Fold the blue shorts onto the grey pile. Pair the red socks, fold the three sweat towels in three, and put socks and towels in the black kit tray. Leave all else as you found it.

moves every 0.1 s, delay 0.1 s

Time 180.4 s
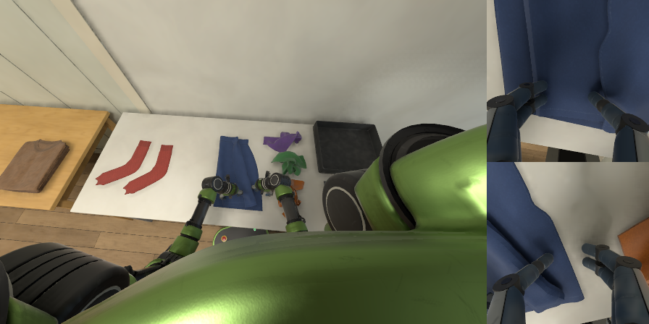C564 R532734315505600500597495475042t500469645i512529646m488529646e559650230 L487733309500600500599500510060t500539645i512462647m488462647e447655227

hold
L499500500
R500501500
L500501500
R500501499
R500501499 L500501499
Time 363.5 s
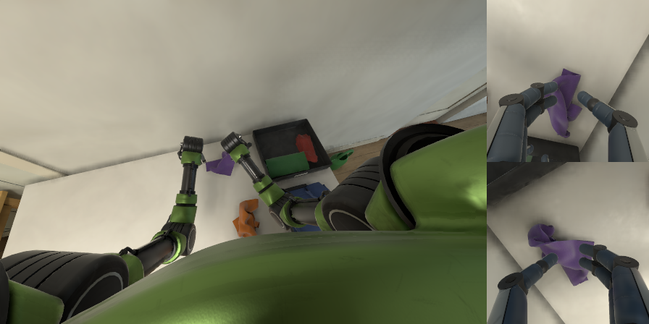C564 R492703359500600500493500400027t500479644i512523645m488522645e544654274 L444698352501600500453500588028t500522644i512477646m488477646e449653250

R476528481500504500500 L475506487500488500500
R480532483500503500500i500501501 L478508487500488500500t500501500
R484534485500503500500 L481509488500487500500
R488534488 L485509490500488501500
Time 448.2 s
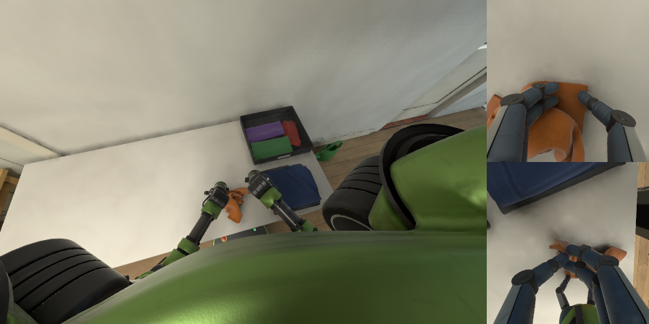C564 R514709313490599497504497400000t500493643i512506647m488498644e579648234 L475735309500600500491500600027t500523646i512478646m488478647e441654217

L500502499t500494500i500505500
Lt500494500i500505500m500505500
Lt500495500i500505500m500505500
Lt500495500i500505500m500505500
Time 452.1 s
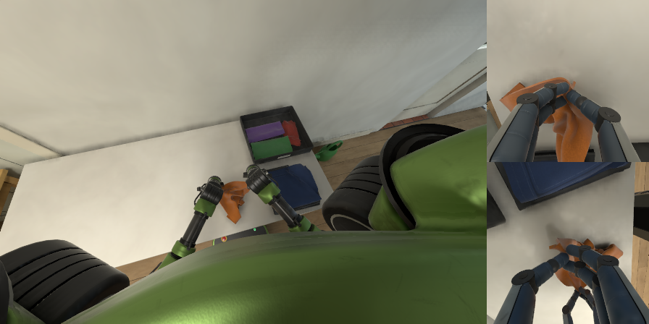C564 R513700317493600498507499400000t500493643i512506647m488498644e576650237 L470714309500600500486500599000t500507646i512493647m488493647e440653212

R493469515 L485452509500495500500
R492467515500497498500 L485453510499495501500
R492466517500497498500 L484454512499495501500
R491466518500497498500 L485454513500495500500
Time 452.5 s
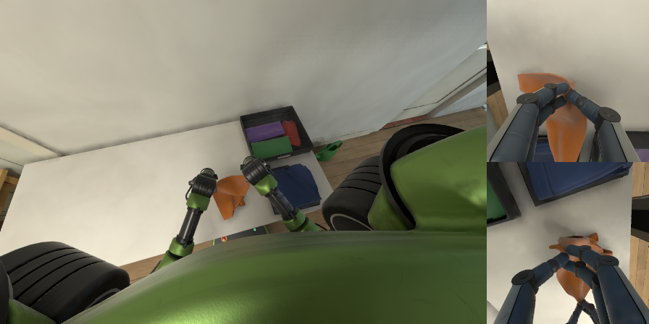C564 R511689323496600499510499400000t500493643i512506647m488498644e571652242 L465697313500600500480500598000t500507646i512493647m488493647e442654213

R491466521501497499500 L484454516500495500500
R490466522501497499500 L484455518500495500500
R490466525500497499500 L484457521500496501500
R489467528500497499500 L484459524500497501500
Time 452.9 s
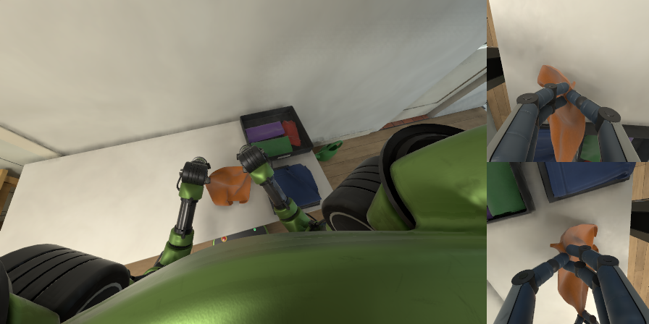C564 R507677330498600500514500401000t500493643i512506647m488498644e563655250 L459681319501600500474500597000t500507646i512493647m488493647e446655221

R488469532500498499500 L484461528500497501500
R487471534501498499500 L484463531500497500500
R487472536501498499500 L485466533500497500500
R487473538 L484468535500497500500
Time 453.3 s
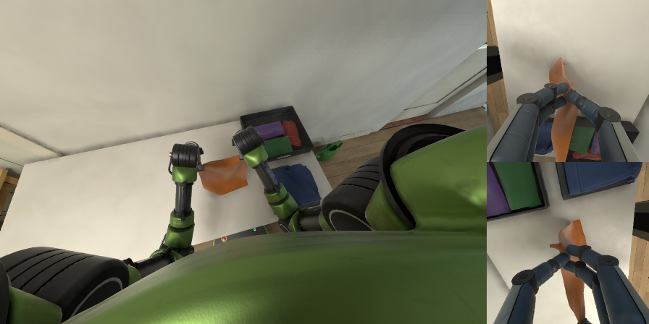C564 R503667342499600500516500401000t500493643i512506647m488498644e552655263 L453668329500600500471500596000t500507646i512493647m488493647e449655235

R487474539500498499500 L484471537
R487475539 L485473538500498501500
R488478537 L486476536
R489481533501499500500 L488480533500499500500
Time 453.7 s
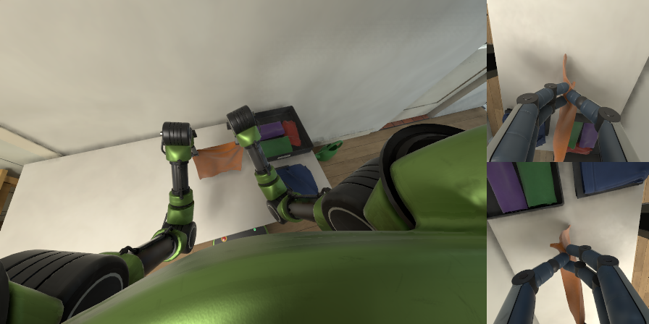C564 R498658355500600499518499402000t500493643i512506647m488498644e542653278 L448658342500600500468500595000t500507646i512493647m488493647e450653252

R492485526 L491485526500499500500
R494489519 L494489518
R496493510 L497493509
L498496503
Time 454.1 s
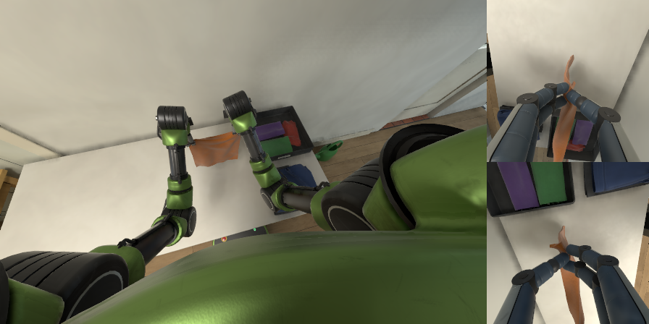C564 R495653364500600500519500402000t500493643i512506647m488498644e536649288 L445653350500600499467500595000t500506646i512493647m488493647e449649264

hold
L500499499
hold
hold
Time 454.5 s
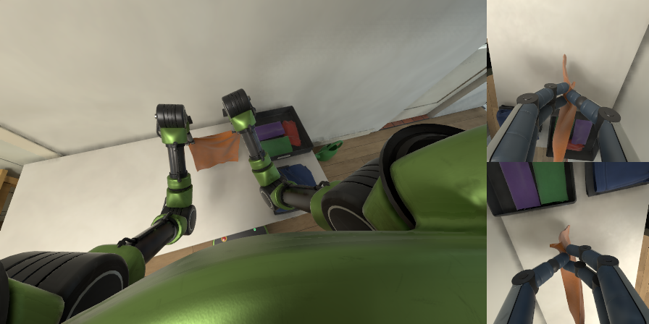C564 R495653365500600500519500402000t500493643i512506647m488498644e536649289 L444653351500600500467500595000t500506646i512493647m488493647e449649266

hold
hold
hold
hold
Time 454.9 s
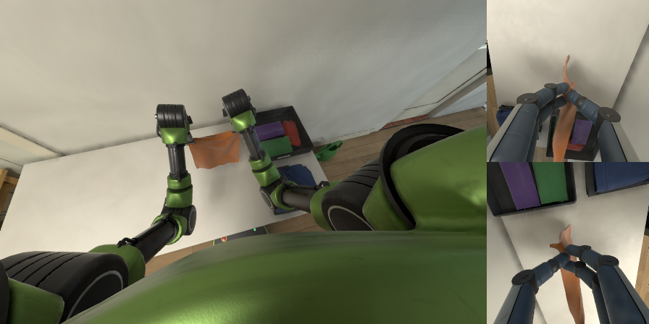C564 R495653365500600500519500402000t500493643i512506647m488498644e536649289 L444653351500600500467500595000t500506646i512493647m488493647e449649265

hold
hold
hold
hold
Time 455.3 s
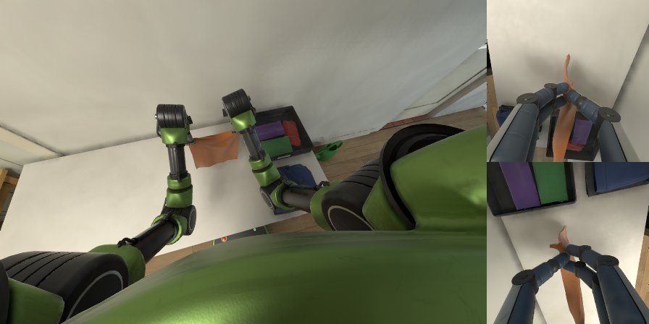C564 R495653365500600500519500402000t500493643i512506647m488498644e536649289 L444653351500600500467500595000t500506646i512493647m488493647e449649265

hold
hold
hold
hold
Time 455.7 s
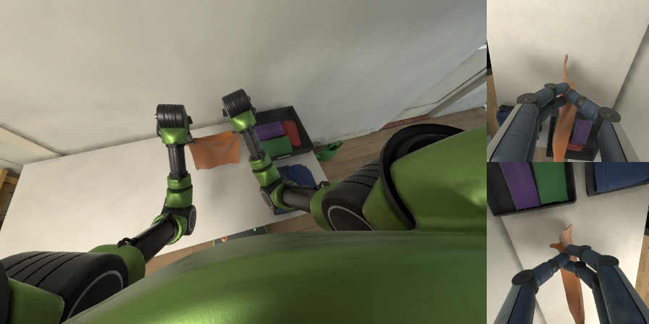C564 R495653365500600500519500402000t500493643i512506647m488498644e536649289 L444653351500600500467500595000t500506646i512493647m488493647e449649265

hold
hold
hold
hold
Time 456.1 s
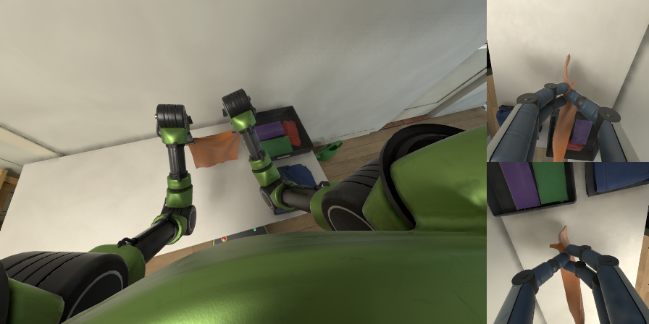C564 R495653365500600500519500402000t500493643i512506647m488498644e536649289 L444653351500600500467500595000t500506646i512493647m488493647e449649265

hold
hold
hold
hold
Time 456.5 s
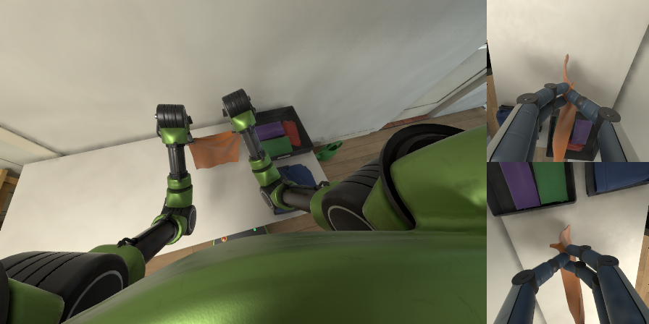C564 R495653365500600500519500402000t500493643i512506647m488498644e536649289 L444653351500600500467500595000t500506646i512493647m488493647e449649265

hold
R503504496 L500507496
R505510492 L501515491
R509516485500499500500 L502525483
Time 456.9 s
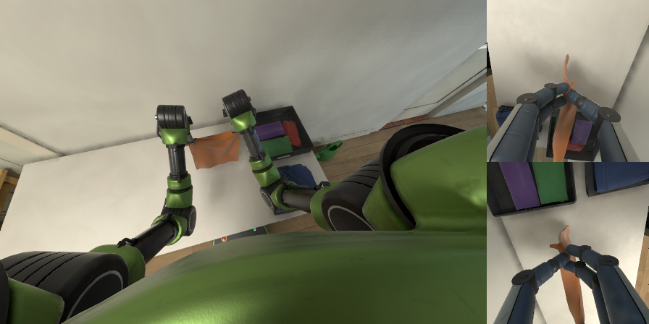C564 R495654365500600500519500402000t500493643i512506647m488498644e536649289 L444654351500600500467500595000t500506646i512493647m488493647e449649265

R511519478 L503528476501499500500
R512518469 L506525468
R512514462 L509519463
R512510458 L511512459500500500500
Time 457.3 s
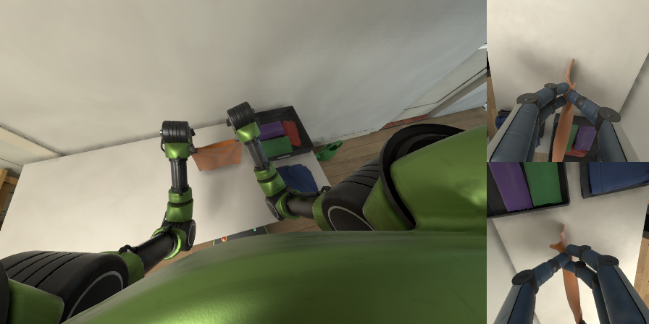C564 R499660357500600500520500402000t500494643i512506647m488498644e541652281 L446663342500600501467499594000t500507646i512494647m488492647e449653254

R512509457 L511509458
R512509457 L511508458
R512510458 L511510458
R511512459 L511513459
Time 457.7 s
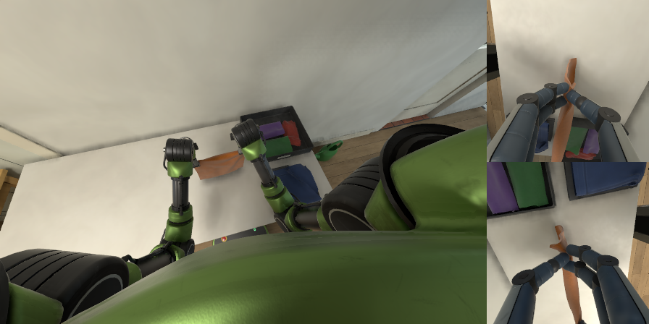C564 R503663342500600501520501402000t500494643i512506647m488498644e548655268 L449667328500600501467499594000t500507646i512494647m488492647e449655239

R511516459 L510516460500500500500
R511520461501500500500 L510519462501500500500
R511523462 L510522463
R510525464502500501500 L509525465502500500500
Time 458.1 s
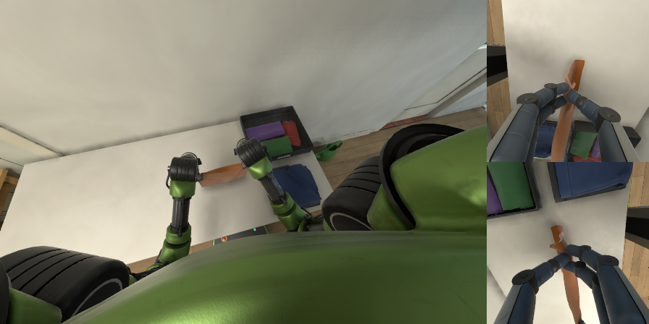C564 R507669329500600501520501402000t500494643i512506647m488498644e559655255 L453673315500600502467498594000t500507646i512494647m488492647e447655223

R510528466 L508528466502500501500
R509530467502500501500 L508529468502500501500
R509531468 L508531469502500501500
R508532470502500500500 L508533471502500500500
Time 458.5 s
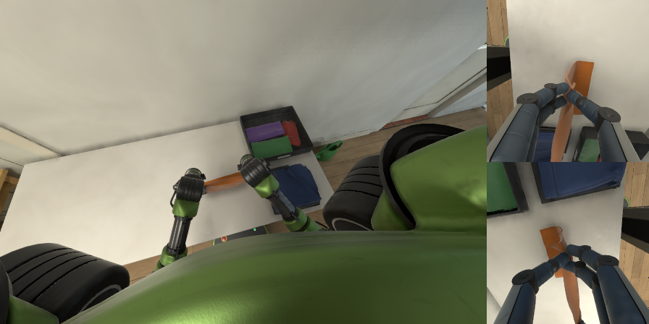C564 R510679317499600503520504402000t500494643i512506647m488498644e572652244 L456683304499600504467496594000t500507646i512494647m488492647e442652207

R508533472502500501500 L507534472502500500500
R507533476 L506532475502500500500
R506530479501500501500 L505529479
R504524485501500500500 L504524485501500500500
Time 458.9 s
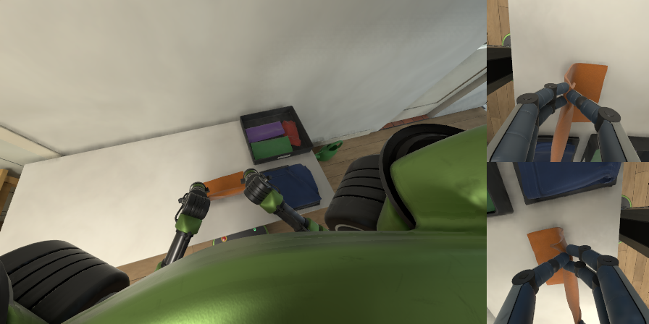C564 R512691308498600506520506402000t500494643i512506647m488498644e585647238 L459694295498600506467494594000t500507646i512494647m488493647e434648196

R503517489501500500500 L503518489
R502510494 L502510494
hold
hold
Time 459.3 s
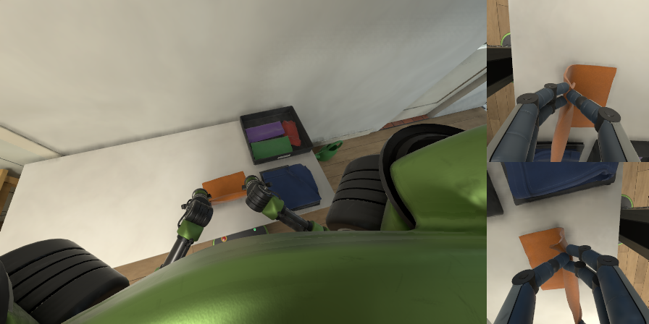C564 R513697304498600507520507402000t500494643i512506647m488498644e591645238 L460700291498600507467493594000t500507646i512494647m488493647e430645193

hold
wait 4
R497499508 L497500505
R494499516499500500500 L495499512499499500500
R490499526498500499500 L492499520498499500500
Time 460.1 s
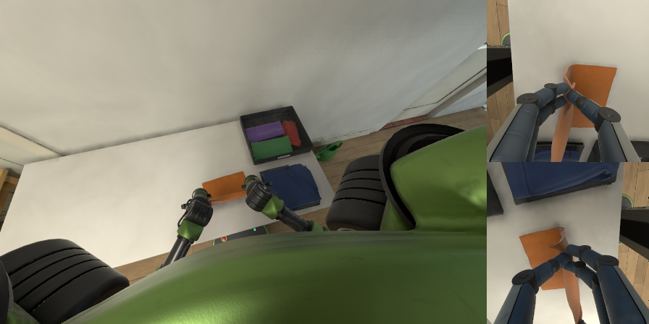C564 R513697306498600506520507402000t500494643i512506647m488498644e590645238 L459700292499600507467493594000t500507646i512494647m488493647e430645193

R487499533498500499500 L489498525498499500500
R485499538498500499500 L488499529497499500500
R485500539497500499500 L487499531497499500500
R485501539497500499500 L487500533497499499500
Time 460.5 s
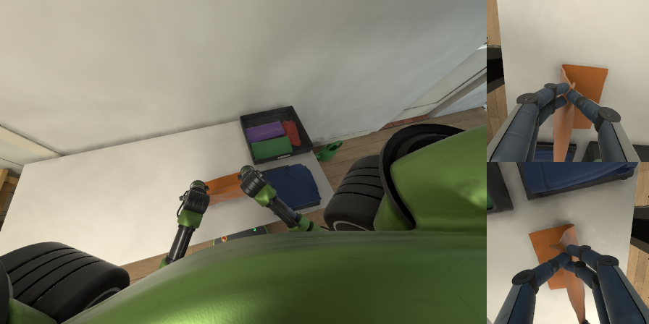C564 R508697317499600503520504402000t500494643i512506647m488498644e578650240 L456700301499600504466496594000t500507646i512494647m488493647e438649198

R486502539497500499500 L487502533497499499500
R487506538498500499500 L488506534497499499500
R488510537498500499500 L488509534
R488514536498500499500 L488513533497499500500
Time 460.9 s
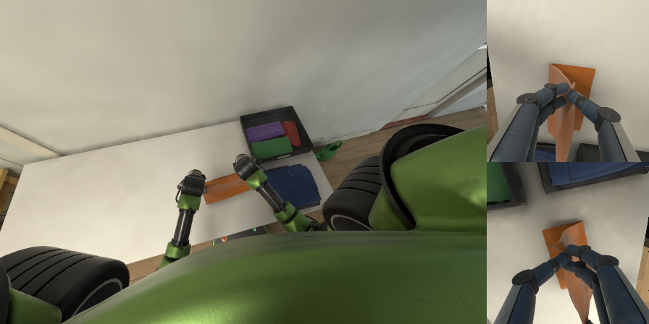C564 R503698331500600499520499402000t500494643i512506647m488498644e565654249 L451701312500600499465501594000t500506646i512494647m488492647e445653210

R488516535497500500500 L489515532497499500500
R488518534497500500500 L489516532497499499500
R489520533497500499500 L490517531497499499500
R489522532496500499500 L489519530496499499500
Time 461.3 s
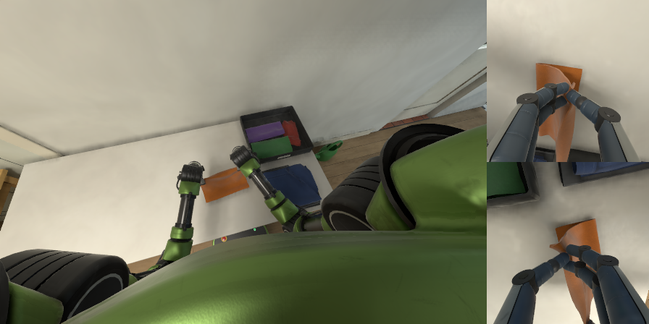C564 R499704343501600495520495402000t500494643i512506647m488498644e556655259 L447707324501600495464505593000t500506646i512493647m488492647e447655222

R490523531496500499500 L490521528496499499500
R490525529496500499500 L491523527496499499500
R491527528496500499500 L491524525496499499500
R491528527496500499500 L491525525496499499500
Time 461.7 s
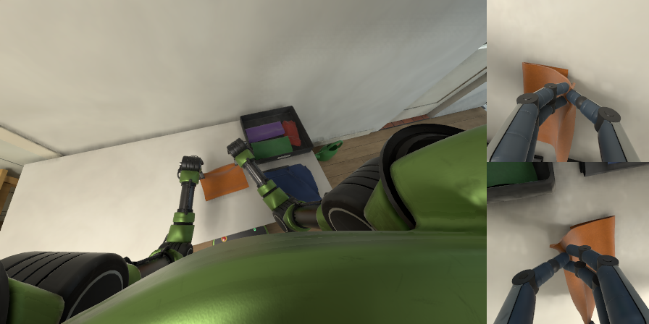C564 R495713354503599490520489403000t500494643i512506647m488498644e548655270 L444715334503599490463510592000t500506646i512493647m488492647e448655235

R492528526496500499500 L492525524496499499500
R493527523497500499500 L492524522
R494524520498500499500 L493521519498500500500
R495519515 L495517514498500500500
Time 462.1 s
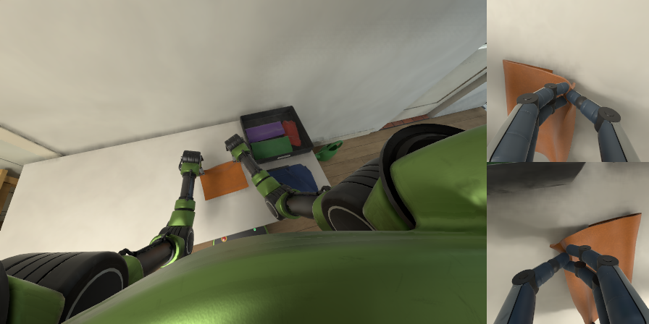C564 R492723363504599484519484403000t500494643i512506647m488498644e541652281 L441724342504599485462516591000t500506646i512493647m488492647e448654247

R497513510499500500500 L496512510
R498507505
hold
hold
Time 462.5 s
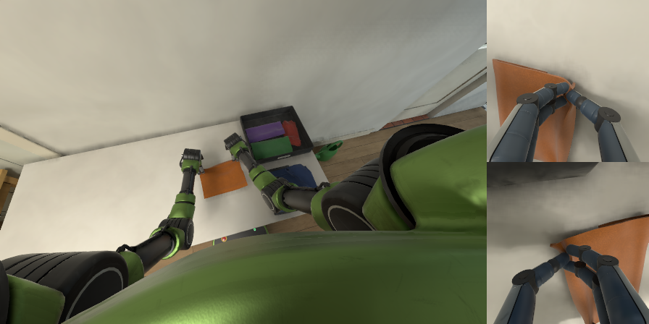C564 R491728366505598483519482404000t500494643i512506647m488498644e537650287 L440728346504598483462517591000t500506646i512493647m488492647e447652254

R501500499
hold
Rt500517490m500490494 L500500500t500476486m500519490
R500503502t500507496i500492495m500501499 L499504504500501499500t500488492i500508495m500509495
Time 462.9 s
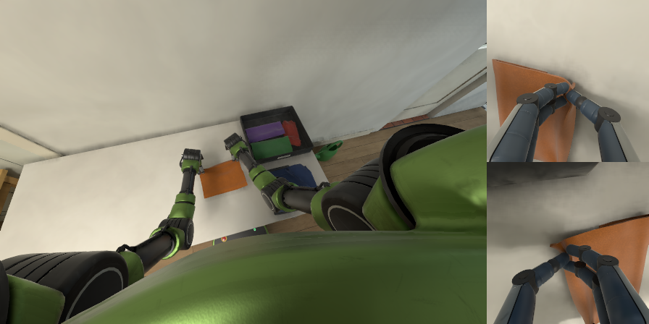C564 R491728366504598483519482403000t500494643i512506647m488498644e537649288 L439728346504599483462517591000t500506646i512493647m488492647e447652254

R499506505501501500500t500487501i500512499m500517502 L498507508500502499500t500511499i500488499m500489499
R498507507t500475503i500526500m500531503 L498508509t500527500i500479500m500482500
R498507508t500474503i500526501m500527503 L498507509t500528501i500478501m500474500
R498506507501500500500t500481501i500519500m500522501 L498505507501501500500t500520500i500480500
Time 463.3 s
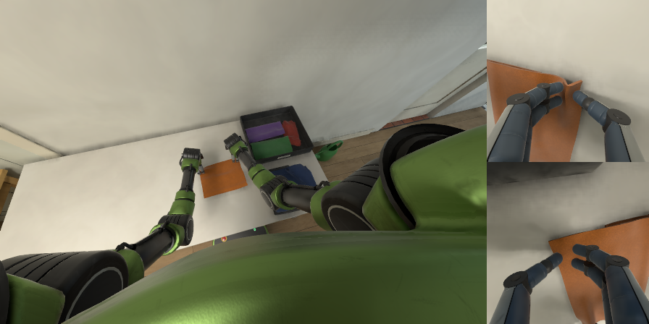C564 R490730368504599483519483403024t500478645i512521647m488518646e536649290 L439730349505598483464517592025t500522646i512480646m488481647e447652257

R498504506502500500500t500491500 L498504506502500501500t500508500i500489500m500489500
R498502505503500501500i500503500 L499502506503500501500
R498501505503500501500 L499501506503500501500m500499500
R498501506503500501500 L498501506503500501500
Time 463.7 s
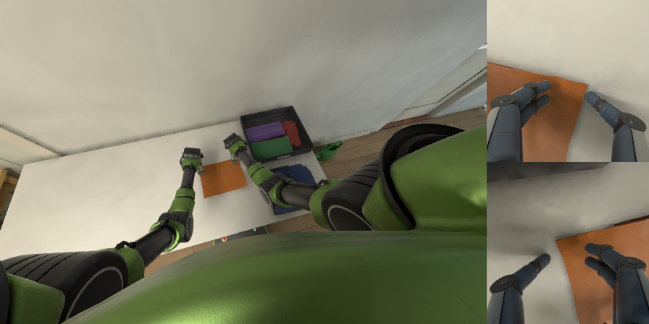C564 R490732371504599486519485403051t500465645i512534646m488533647e535648292 L438732351504599485464515592052t500535646i512466647m488466647e447651259

R498501507503500501500 L498501506503500501500
R498500507503500501500 L498501507503500501500
R498499507503500501500 L498500507503500500500
R498499507503500501500 L498499507503500500500
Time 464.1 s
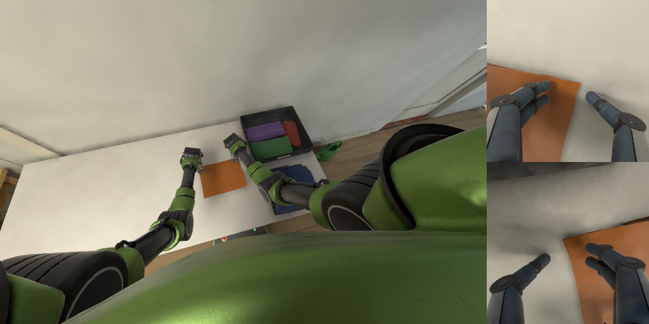C564 R489733373503599489519488402051t500465645i512534647m488534647e534647293 L437733354503599488464512593052t500536646i512466647m488466647e447650261

R498499507503500501500 L498499506503500501500
R498498507503500500500 L498498506503500501500
R498498507503500500500 L498498507503500501500
R498497506 L498497507
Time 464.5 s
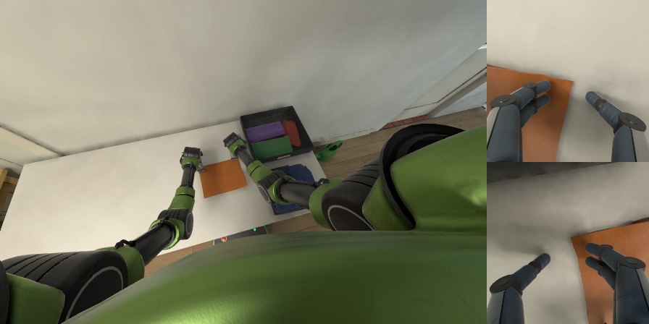C564 R488732377502600492519492402052t500465645i512534647m488534647e533646294 L436733356502600492464508593052t500536646i512466647m488466647e446650262

R498498505 L498497506
R499497504 L498497504
hold
hold
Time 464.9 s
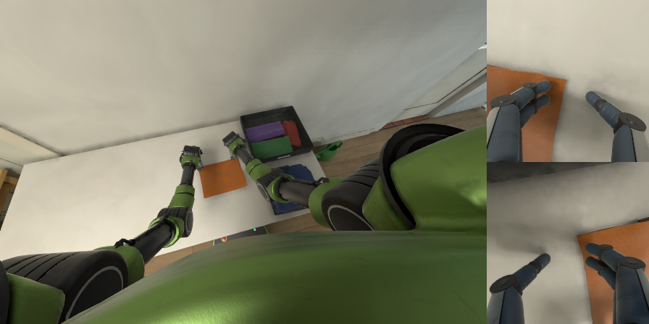C564 R487732378502600493519493402052t500465645i512534647m488534647e532645295 L436732359502600493464507593052t500536646i512466647m488466647e446650263

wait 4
L501499498
hold
hold
hold
